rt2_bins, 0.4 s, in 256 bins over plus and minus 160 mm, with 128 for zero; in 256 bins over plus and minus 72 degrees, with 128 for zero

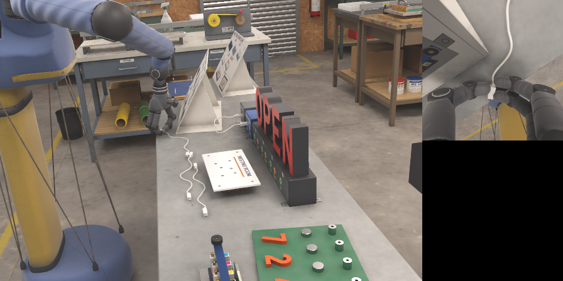R 531 -273 2, -6 6 -100, -68 -73 0, 4, tips 0 -15 158, 15 11 158, -15 12 160. Base. Camera 570 -2105 673, 8 93 -37, 99 -12 -8

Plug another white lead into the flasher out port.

0 128 128 131 128 128 128 255 128 128 128 128 128 128 128 127 129 128 128 128
